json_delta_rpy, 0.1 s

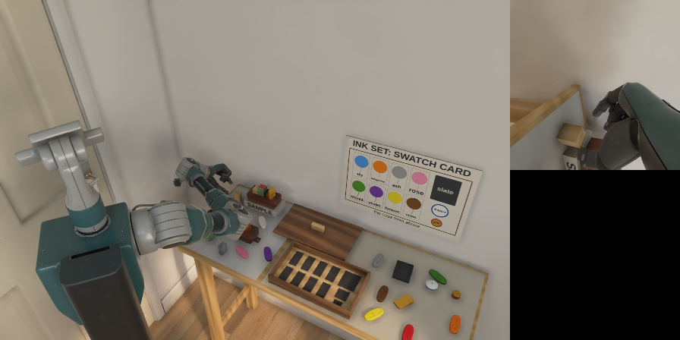R 582 -424 73, -32 -56 -76, 88 -48 -1, 32, tips 15 14 124, 15 79 125, 7 43 74, -10 41 66, -21 39 60. Base. Camera -741 -184 1177, 76 -21 -61, -31 -95 -6

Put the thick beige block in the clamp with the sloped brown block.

{"arm": {"position": {"x": -3.4, "y": -7.7, "z": -8.1}}}
